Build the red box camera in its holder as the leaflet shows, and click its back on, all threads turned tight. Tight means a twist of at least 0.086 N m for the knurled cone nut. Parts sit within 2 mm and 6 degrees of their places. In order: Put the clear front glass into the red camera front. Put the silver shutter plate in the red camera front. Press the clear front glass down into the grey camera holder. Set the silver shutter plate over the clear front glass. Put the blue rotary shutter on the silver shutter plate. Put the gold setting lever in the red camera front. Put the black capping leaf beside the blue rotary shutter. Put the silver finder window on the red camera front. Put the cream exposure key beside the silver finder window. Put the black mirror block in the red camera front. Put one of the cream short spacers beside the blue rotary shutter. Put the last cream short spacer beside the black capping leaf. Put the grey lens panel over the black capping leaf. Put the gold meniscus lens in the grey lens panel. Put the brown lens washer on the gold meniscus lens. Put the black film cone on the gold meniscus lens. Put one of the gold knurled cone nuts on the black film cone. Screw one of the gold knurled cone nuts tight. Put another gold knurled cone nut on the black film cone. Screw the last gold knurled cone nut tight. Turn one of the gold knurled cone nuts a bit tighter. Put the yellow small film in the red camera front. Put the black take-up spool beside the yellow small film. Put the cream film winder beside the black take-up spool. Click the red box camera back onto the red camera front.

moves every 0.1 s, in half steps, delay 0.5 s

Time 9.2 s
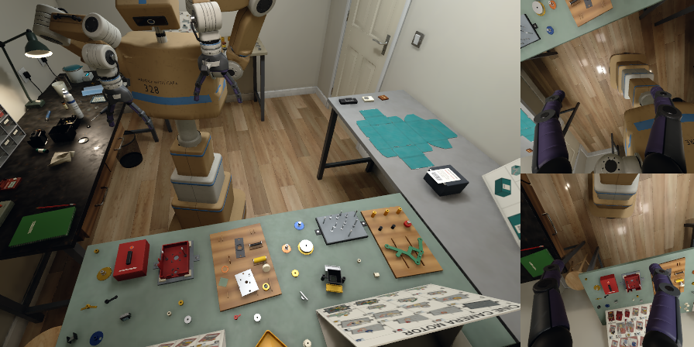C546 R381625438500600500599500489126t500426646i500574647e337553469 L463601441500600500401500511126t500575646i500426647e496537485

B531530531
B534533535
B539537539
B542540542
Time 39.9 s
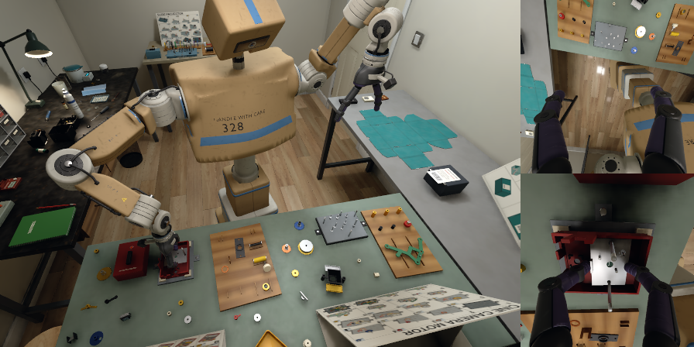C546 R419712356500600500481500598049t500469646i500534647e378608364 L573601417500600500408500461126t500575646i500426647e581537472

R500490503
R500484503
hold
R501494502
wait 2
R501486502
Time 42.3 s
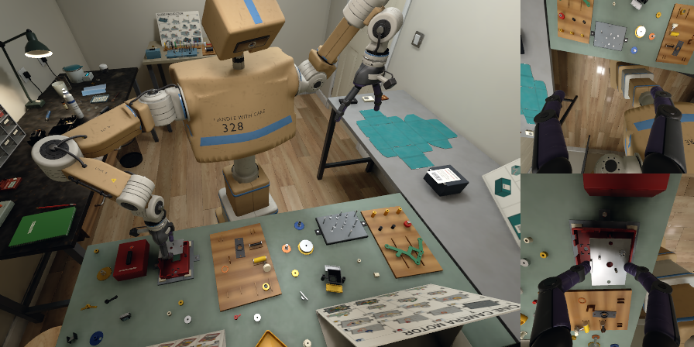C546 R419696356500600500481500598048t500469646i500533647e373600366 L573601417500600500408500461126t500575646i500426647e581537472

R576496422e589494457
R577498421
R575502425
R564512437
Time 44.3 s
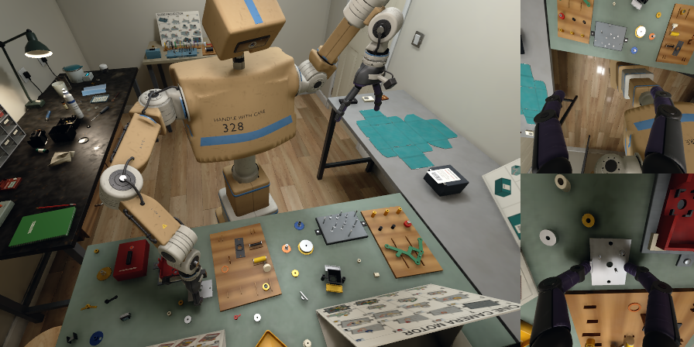C546 R446716327500600500481500598048t500469646i500533647e411612353 L573601417500600500408500461126t500575646i500426647e581537472

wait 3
Rt500511498i500481496
Rt500501500i500500501
Rt500498500i500502500
Rt500496500i500504500
Rt500495500i500505500
Ri500504500
Ri500504500
hold
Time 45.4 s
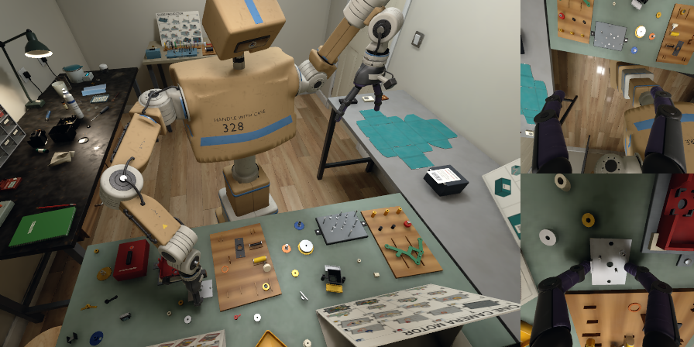C546 R446716327500600500481500598049t500468646i500534647e411613353 L573601417500600500408500461126t500575646i500426647e581537472

Ri500501500
hold
hold
R498486501
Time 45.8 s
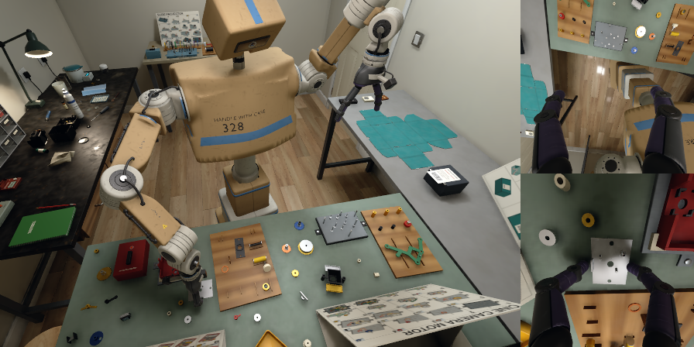C546 R446716328500600500481500598059t500463646i500539647e411613353 L573601417500600500408500461126t500575646i500426647e581537472

R498472501
R500462503t500499500i500499500
R498462504
R500474503t500499500
R500490503t500499500
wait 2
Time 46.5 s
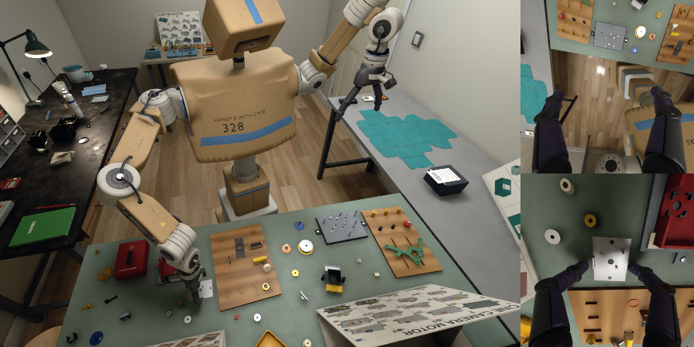C546 R446713327500600500481500598060t500463646i500540647e410611353 L573601417500600500408500461126t500575646i500426647e581537472

R494480508t500505500i500495499
R487460516
R476442530t500505500i500495500e461456503
R462434545t500505500i500495500e444452510
R446450563t500505500i500495500e426470520
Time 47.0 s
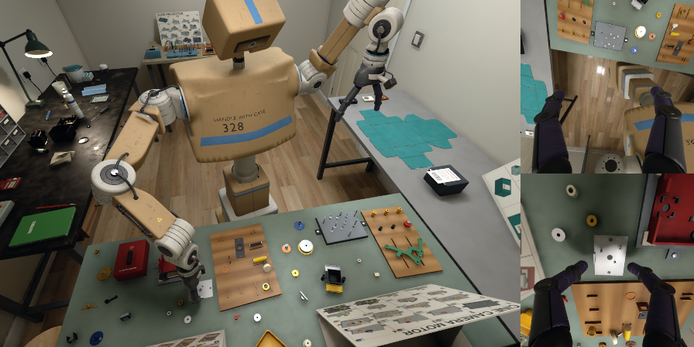C546 R446709328500600500481500598060t500462646i500539647e408608353 L573601417500600500408500461126t500575646i500426647e581537472

R431476577t500505500i500495500
R425492582t500505500i500495500
R427498581t500505500i500495500
R433510576t500504500i500495500
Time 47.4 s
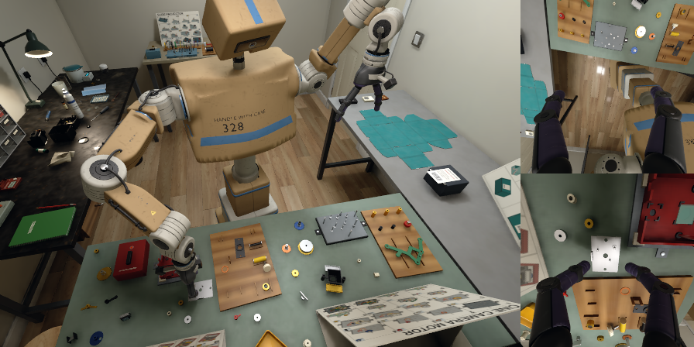C546 R443702330500600499481501598051t500466646i500535646e403603353 L573601417500600500408500461126t500575646i500426647e581537472

R447520562t500504500i500496500
R471530537t500504500i500496500
R490532513t500504500i500496500
R500520503t500504500i500496500
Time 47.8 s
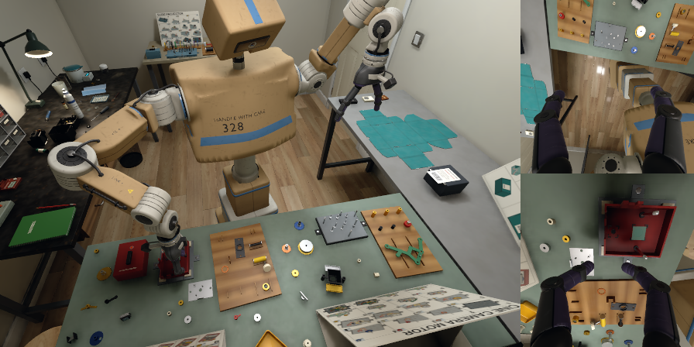C546 R430695345500600499481501598040t500473646i500529646e385599359 L573601417500600500408500461126t500575646i500426647e581537472

Rt500504500i500496500
R501498504t500504500i500496500
Rt500504500i500496500
Rt500504500i500496500
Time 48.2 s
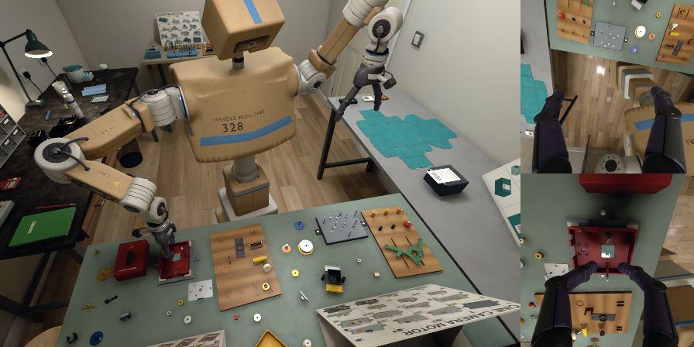C546 R419700357500600499481501598029t500478646i500524646e374602366 L573601417500600500408500461126t500575646i500426647e581537472

Rt500504500i500496500
Rt500504500i500496500
R501496502t500504500i500496500
Rt500504500i500496500
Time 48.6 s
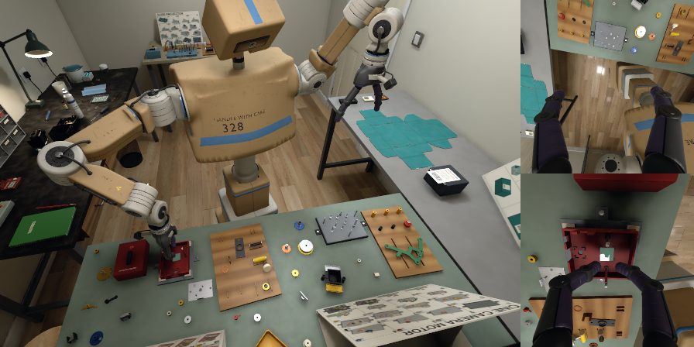C546 R419703357500600500481500598020t500483646i500519646e375604366 L573601417500600500408500461126t500575646i500426647e581537472

Rt500504500i500496500
Rt500504500i500496500
Rt500504500i500495500
R501506502i500495500
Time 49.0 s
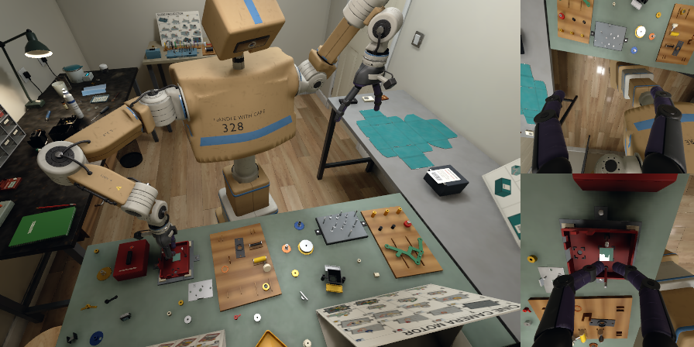C546 R419703357500600500481500598010t500488646i500515646e375604366 L573601417500600500408500461126t500575646i500426647e581537472

R500524500i500495500
R498538501t500503499i500495498
R500542503t500505498i500494497e516518492
R501532502
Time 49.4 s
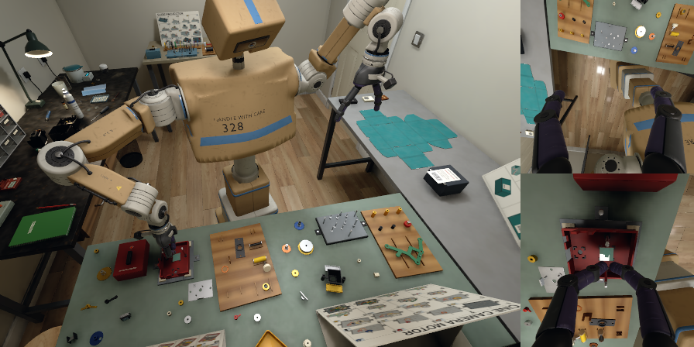C546 R419703357500600500481500598001t500493646i500510646e375604365 L573601417500600500408500461126t500575646i500426647e581537472

R501520502
R500510503
Rt500507497i500489496
Rt500514493i500478489
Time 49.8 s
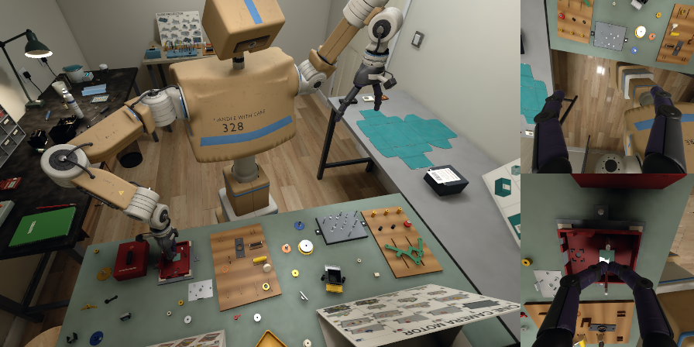C546 R419708357500600500481500598000t500494646i500508647e376606365 L573601417500600500408500461126t500575646i500426647e581537472

Rt500521488i500469481
hold
hold
R497502503
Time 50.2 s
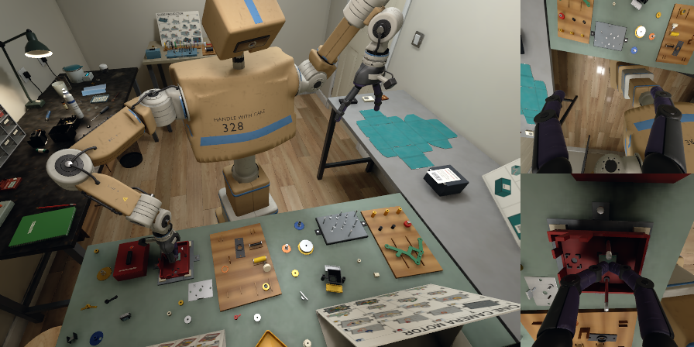C546 R419712357500600500481500598000t500495646i500508646e378608364 L573601417500600500408500461126t500575646i500426647e581536472

R496502501
hold
R496502501
hold
R497502503
hold
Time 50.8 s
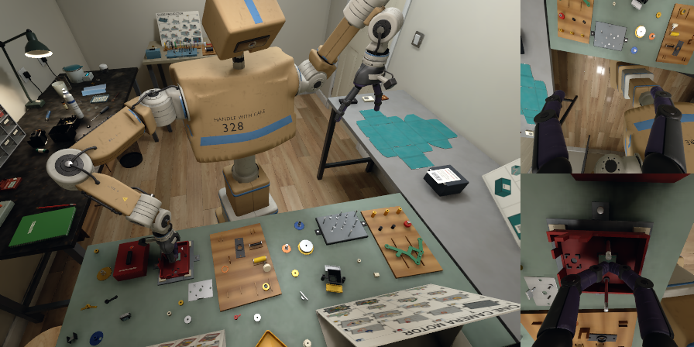C546 R419713357500600500481500598000t500497645i500507646e377608364 L573601417500600500408500461126t500575646i500426647e581537472

hold
R500488503
R500470503
R501444502
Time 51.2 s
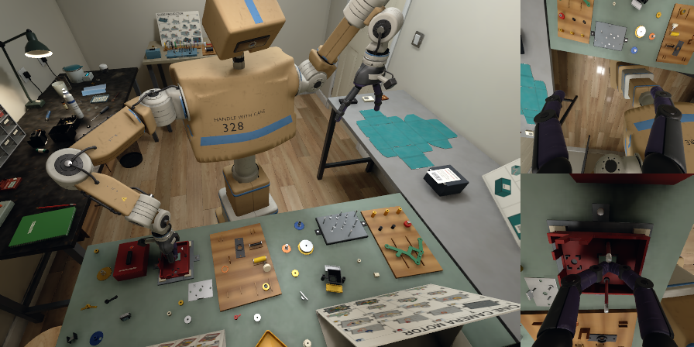C546 R419713357500600500481500598000t500497645i500507646e377608364 L573601417500600500408500461126t500575646i500426647e581537472

R500424503
R500426503
R500442503
R500466503
hold
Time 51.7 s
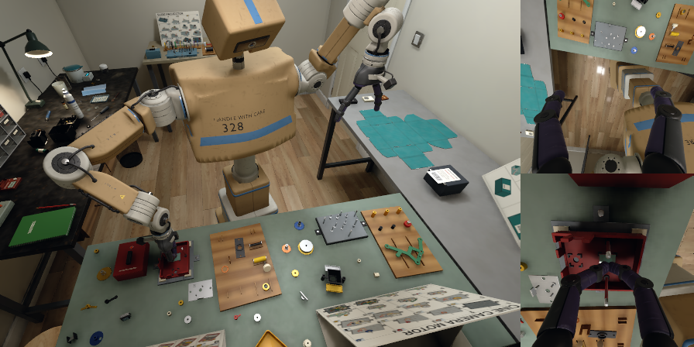C546 R418709357500600500481500598000t500497645i500507646e376607365 L573601417500600500408500461126t500575646i500426647e581537472

R501496502t500514492i500478488
Rt500507496i500487494
R500500503t500503498i500493497
R501516504t500498499i500498498
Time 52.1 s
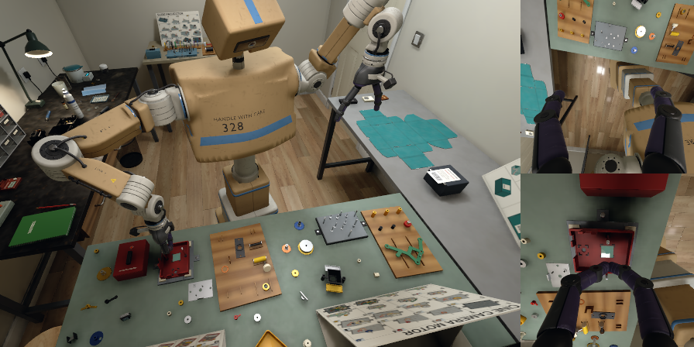C546 R418696357500600499481501598000t500497645i500507646e372601367 L573601417500600500408500461126t500575646i500426647e581537472

R503536503t500491500i500507500
R503550503t500486500i500512501
R504554505500498500500e523522487
R503548503
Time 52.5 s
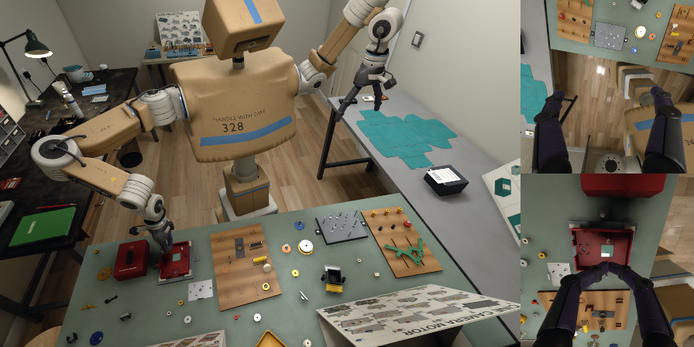C546 R418695357500600500481500598000t500496645i500507646e373600367 L573601417500600500408500461126t500575646i500426647e581537472

R501538502t500498500i500502500
R500530503t500500501
R501518504
R500508503t500501500
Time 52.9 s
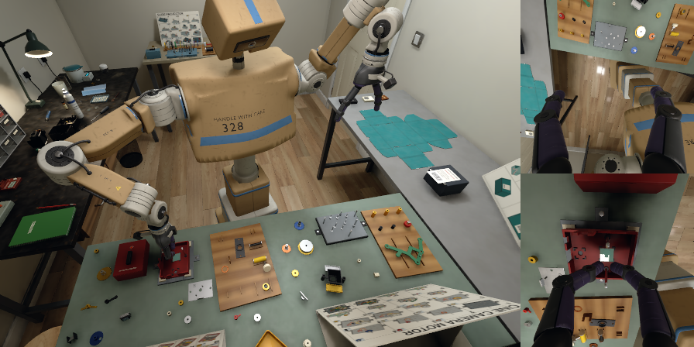C546 R419704357500600500481500598013t500484645i500514646e375604366 L573601417500600500408500461126t500575646i500426647e581537472

Rt500501500
Rt500501500i500499500
Rt500503499i500496498
Rt500506498i500491497
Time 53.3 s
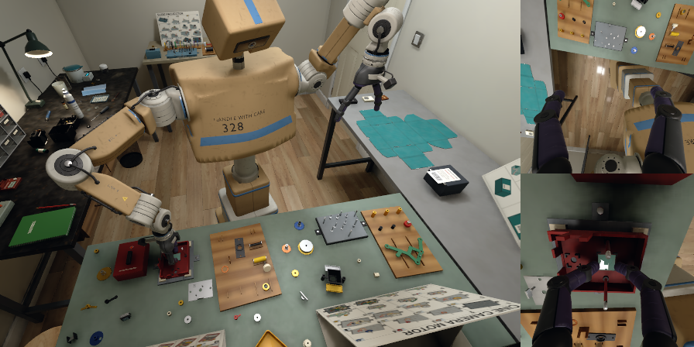C546 R419712357500600500481499598021t500481646i500518647e378608364 L573601417500600500408500461126t500575646i500426647e581537472

Ri500491497
hold
Rt500504499i500493498
hold
hold
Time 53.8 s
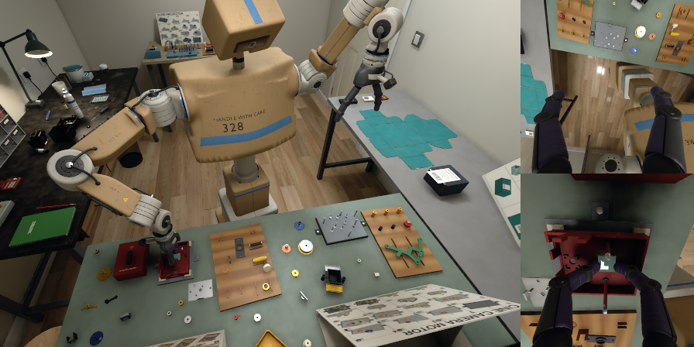C546 R419713357500600500481500598018t500482646i500517646e378608364 L573601417500600500408500461126t500575646i500426647e581537472

Rt500503499
hold
R498496501
hold
R498500501
R500502503
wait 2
R500498503
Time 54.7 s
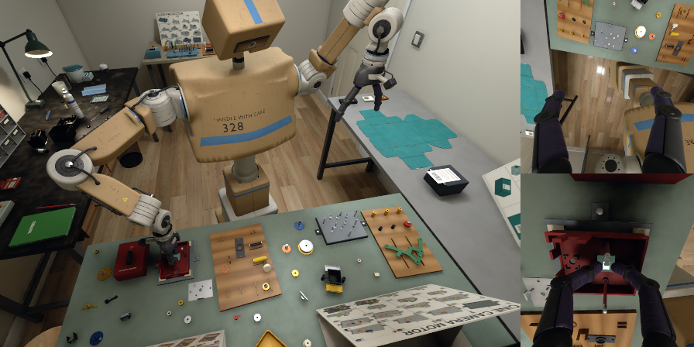C546 R419713357500600500481500598012t500485645i500513646e378608364 L573601417500600500408500461126t500575646i500426647e581537472

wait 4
Rt500503499i500495498
Rt500501500i500498500
Rt500499501i500502501
Rt500498501i500503501
R500500503i500504501
Rt500498501
Rt500497501
Rt500495501i500503500
R500500503t500494501i500504500
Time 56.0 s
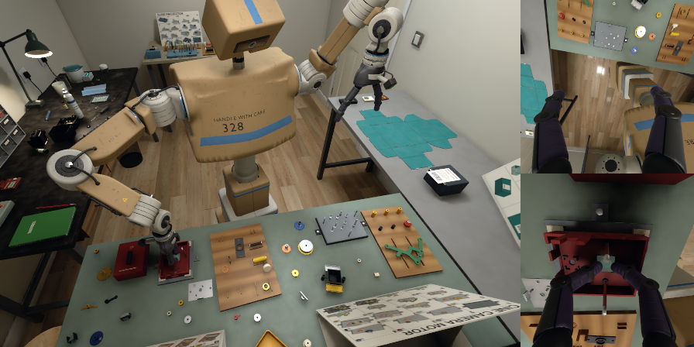C546 R419713357500600500481500598012t500485645i500513646e377608364 L573601417500600500408500461126t500575646i500426647e581537472

hold
Rt500495501
hold
Rt500498501
Rt500503499i500495498
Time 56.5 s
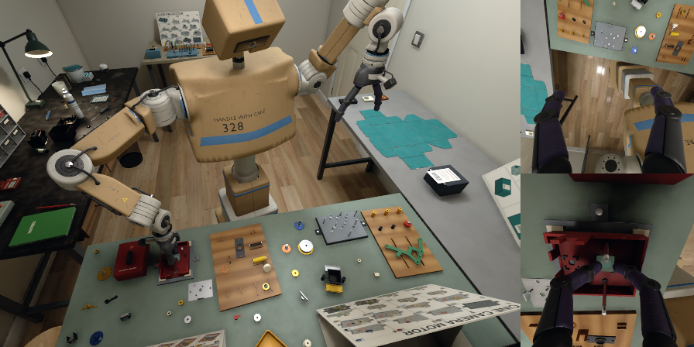C546 R418713357500600500481500598017t500484645i500517646e377608364 L573601417500600500408500461126t500575646i500426647e581537472

Rt500506498i500491497
Rt500506498
R500490503
R500474503t500501500i500498500
R501450502t500500501i500500501
R501426502t500499501i500501501
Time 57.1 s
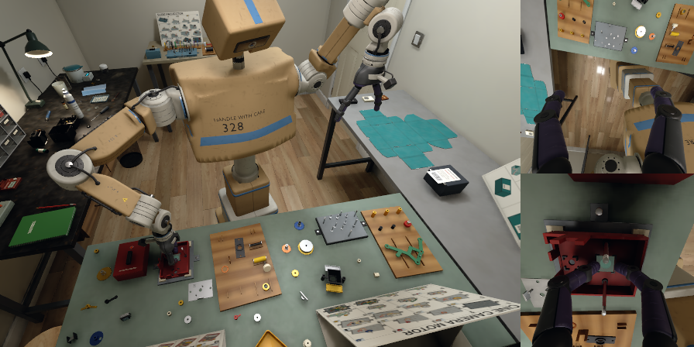C546 R418713357500600500481500598018t500482645i500517645e377608364 L573601417500600500408500461126t500575646i500426647e581537472

R500418503
R500430503t500497501i500505502
R500452503
R501476502
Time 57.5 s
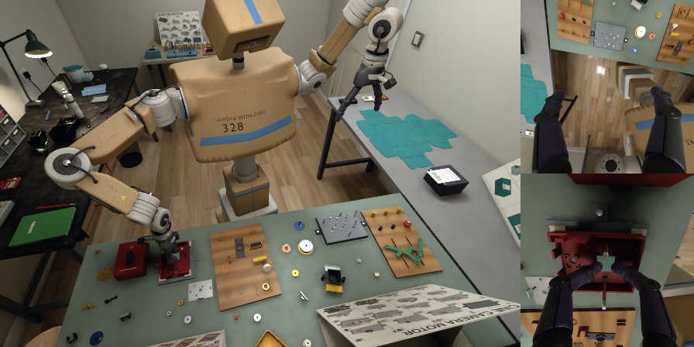C546 R418710358500600500481500598012t500485645i500513645e377607365 L573601417500600500408500461126t500575646i500426647e581537472

Ri500501500
hold
hold
R500518503
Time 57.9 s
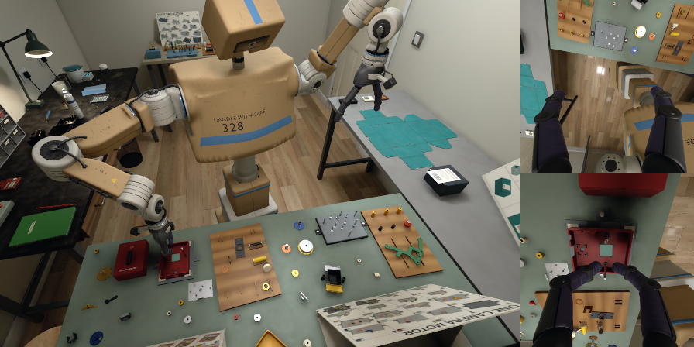C546 R418696358500600500481500598017t500483646i500516646e373601367 L573601417500600500408500461126t500575646i500426647e581537472

R500540503
R498554501500498500500e515522490
R500556500e515522490
R500552500e514522491
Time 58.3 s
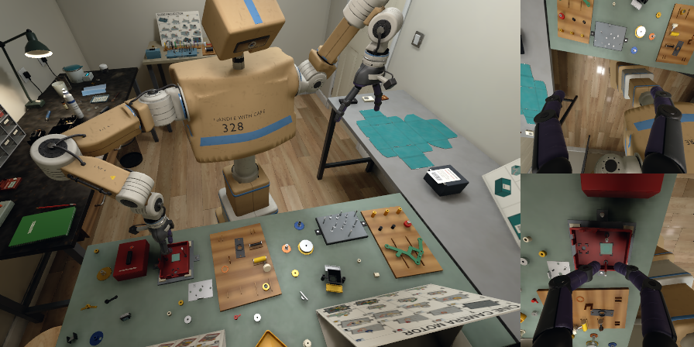C546 R418694357500600500481500598020t500482646i500518647e372600367 L573601417500600500408500461126t500575646i500426647e581537472

R500542503
R500530503
R500520503
R500510503
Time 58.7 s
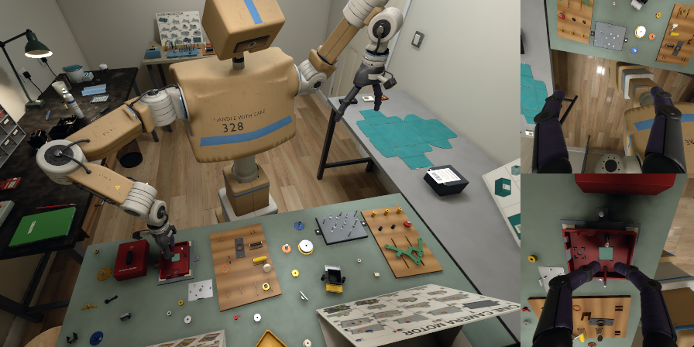C546 R418703357500600501480499598020t500482646i500518647e374603366 L573601417500600500408500461126t500575646i500426647e581537472

hold
hold
Rt500505500i500495500
hold
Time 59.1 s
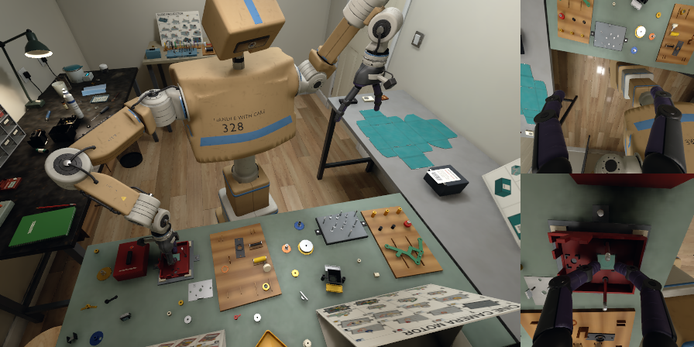C546 R418712357500600501480499598020t500482646i500518647e377607364 L573601417500600500408500461126t500575646i500426647e581537472

Rt500505500i500495500
Rt500506500i500500499
Rt500506500
Rt500501499i500497499
Rt500504498i500491498
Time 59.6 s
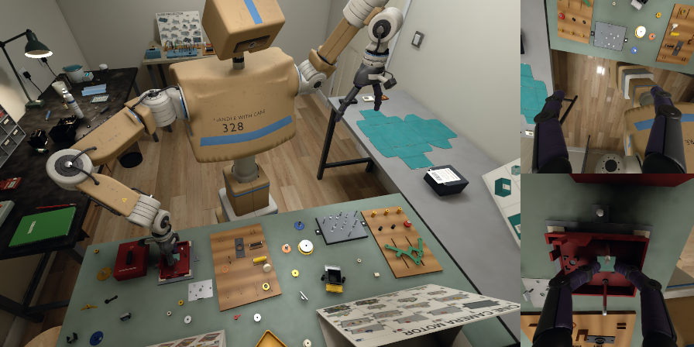C546 R418713357500600500480500598018t500482646i500517647e377608364 L573601417500600500408500461126t500575646i500426647e581537472

Rt500503498
hold
hold
hold
